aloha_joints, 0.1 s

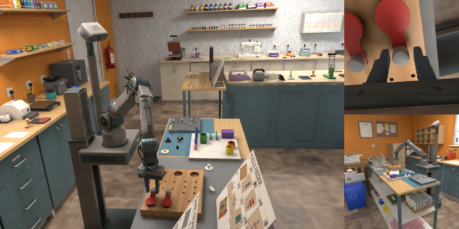R joints 36 46 -32 89 28 54 24, 375 -476 73, 0 1 -100, -98 17 1, 35. Torso joints 531. Base. Camera 593 -1512 814, -10 94 -34, 99 9 -4
[0.624, 0.810, -0.551, 1.546, 0.490, 0.935, 0.411, 0.32, 0.531, 0.000, 0.000, 0.000]

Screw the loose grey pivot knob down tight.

[0.693, 0.781, -0.438, 1.548, 0.383, 0.907, 0.007, 0.32, 0.531, 0.000, 0.000, 0.001]
